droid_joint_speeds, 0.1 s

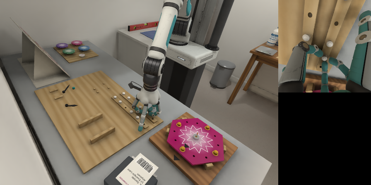R joints -28 38 103 0 38 -115, 534 248 819, 0 0 -100, -79 61 0, 24, tips 0 -20 133, 112 -36 129, 12 16 133, -12 17 133, -112 -37 129. Torso joints 642. Base. Camera 975 635 1378, -56 -57 -60, -75 65 8

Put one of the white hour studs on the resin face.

[0.00, 0.00, 0.00, 0.00, 0.00, 0.00, 0.90, 0.000, 0.020, 0.000, 0.000, 0.000, 0.000, -0.010, -0.010, 0.000, 0.010, -0.010, 0.000, 0.000, 0.000, 0.000, 0.000, 0.000, 0.000, 0.00]
